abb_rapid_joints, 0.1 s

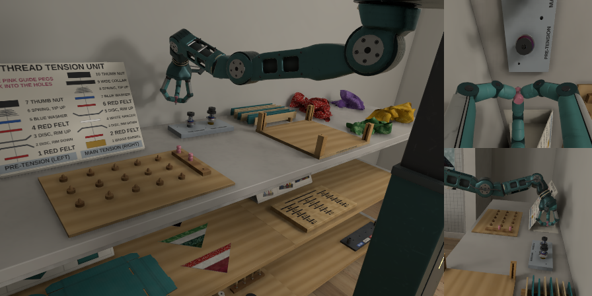R joints -12 69 38 -30 -74 -130, 741 85 125, 11 2 -99, -80 59 -8, 10, tips 0 -13 135, 12 7 136, -11 6 136. Torso joints 613. Base. Camera -267 725 431, 69 -62 -37, -63 -77 9
MoveAbsJ [-12.0,68.7,38.3,-30.3,-73.6,-130.0], vmax, fine, tool0;
g_MoveTo 9.6;
Set_thumb [0.0,-13.0,135.3];
Set_index [11.9,6.9,136.3];
Set_middle [-10.9,6.3,136.1];
Set_torso [612.6];
Set_base [0.0,0.0,0.0];

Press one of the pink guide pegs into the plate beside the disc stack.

MoveAbsJ [-10.8,71.9,30.8,-31.8,-70.1,-126.2], vmax, fine, tool0;
g_MoveTo 0.0;
Set_thumb [0.0,-5.3,130.2];
Set_index [-0.5,-0.8,126.8];
Set_middle [1.6,-0.4,126.6];
